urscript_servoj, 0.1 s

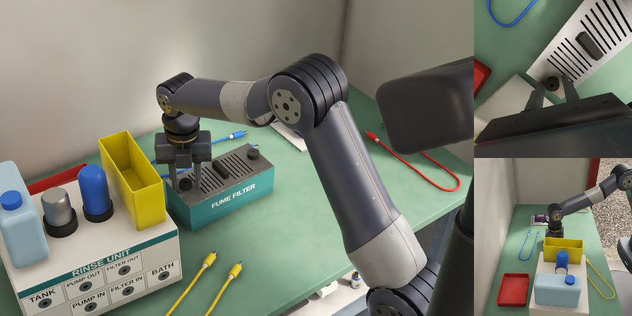R joints -4 45 67 0 69 41, 596 34 101, -1 0 -100, -61 -79 1, 36. Torso joints 424. Base. Camera -229 624 1037, 57 -50 -65, -67 -75 0
servoj([-0.0633, 0.7883, 1.1625, -0.0018, 1.1969, 0.7232])
rq_move(171)
set_torso([0.424])
set_base([0.000, 0.000, 0.0000])

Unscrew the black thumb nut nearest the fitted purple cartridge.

servoj([-0.0642, 0.7921, 1.1582, -0.0023, 1.1984, 0.7252])
rq_move(254)
